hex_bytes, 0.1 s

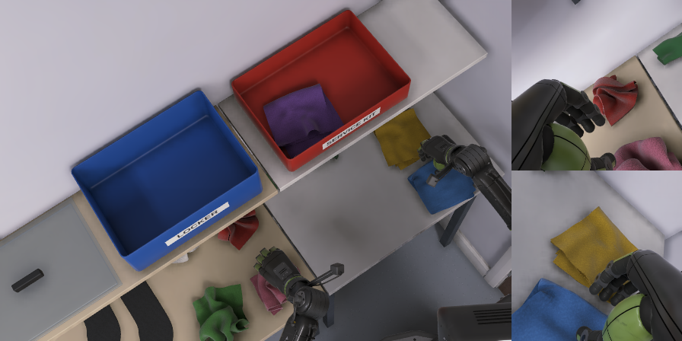R 305 1888 755, 2 100 -3, -54 4 84, 39, tips 15 20 124, 21 74 125, 4 74 125, -12 75 122, -28 77 110. L -116 1791 455, -17 96 21, 59 27 -76, 33, tips 15 -23 124, 21 -71 125, 4 -71 125, -12 -71 122, -28 -73 109. Base. Camera 1932, -9 92 37, 100 10 0

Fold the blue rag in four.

7FC80280880B809800969800800800800800800800800800800800800800800800800800800800800800A89800800800800800800800800800800800800800800800800800800
